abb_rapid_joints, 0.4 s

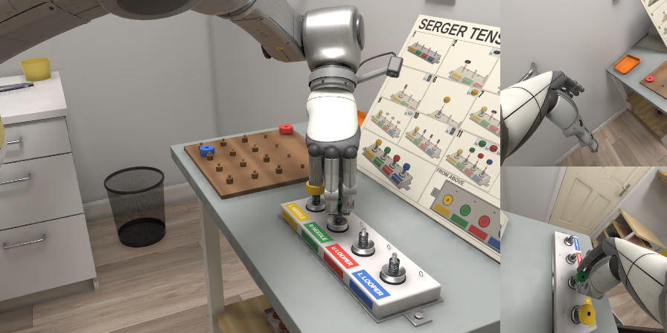R joints 106 55 -110 98 104 -100 169, 635 -327 890, 0 0 -100, -42 -91 0, 20, tips 15 31 134, 26 67 135, 6 68 135, -11 46 60. L joints 62 77 -23 123 79 -98 55, 584 338 1087, 0 0 -100, -100 0 0, 104, tips 9 10 133, 25 -112 135, 6 -113 135, -11 -113 131. Torso joints 571. Base. Camera 381 -900 1222, 20 89 -41, 97 -24 -4
T_ROB_R: MoveAbsJ [105.7,55.2,-110.0,97.9,103.9,-100.3,169.2], vmax, fine, tool0;
T_ROB_R: g_MoveTo 19.9;
T_ROB_R: Set_thumb [15.4,31.3,134.1];
T_ROB_R: Set_index [25.7,66.6,135.1];
T_ROB_R: Set_middle [6.3,68.2,135.1];
T_ROB_R: Set_ring [-10.8,46.2,60.2];
T_ROB_L: MoveAbsJ [62.1,77.2,-23.2,123.2,78.6,-98.0,54.9], vmax, fine, tool0;
T_ROB_L: g_MoveTo 103.7;
T_ROB_L: Set_thumb [8.8,10.0,133.1];
T_ROB_L: Set_index [24.9,-112.4,134.9];
T_ROB_L: Set_middle [6.5,-112.6,135.3];
T_ROB_L: Set_ring [-11.3,-113.3,131.3];
Set_torso [571.3];
Set_base [0.0,0.0,0.0];

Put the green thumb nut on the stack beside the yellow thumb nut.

T_ROB_R: MoveAbsJ [108.9,55.9,-114.5,103.0,99.6,-95.3,162.9], vmax, fine, tool0;
T_ROB_R: g_MoveTo 22.6;
T_ROB_R: Set_thumb [15.4,30.0,134.1];
T_ROB_R: Set_index [25.2,68.8,135.3];
T_ROB_R: Set_middle [6.4,69.4,135.1];
T_ROB_R: Set_ring [-10.8,45.8,60.4];
Set_base [0.1,-0.1,0.0];
